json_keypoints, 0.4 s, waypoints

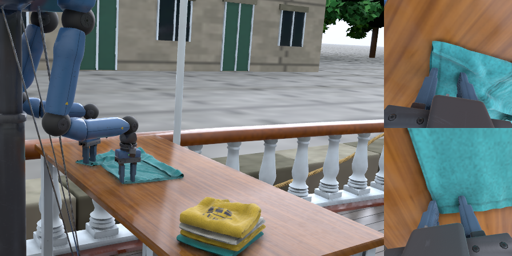R 307 -166 17, 0 0 -100, 100 -5 0, 36. L 265 157 17, 0 0 -100, 87 49 0, 36. Base. Camera -477 -1854 612, 53 83 -20, 85 -53 6
{"right": {"points": [307.3, -165.4, 136.5, 279.0, -164.1, 16.6, 335.3, -166.9, 16.5]}, "left": {"points": [265.3, 156.6, 137.0, 289.2, 170.8, 17.0, 240.5, 143.5, 17.1]}, "base": [0.0, 0.0, 0.000]}

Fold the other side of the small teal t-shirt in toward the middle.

{"right": {"points": [306.4, -165.1, 133.9, 279.0, -164.3, 13.8, 335.4, -166.7, 14.1]}, "left": {"points": [264.0, 156.4, 133.0, 289.0, 169.8, 13.1, 240.1, 143.0, 12.9]}, "base": [0.1, 0.0, 0.000]}
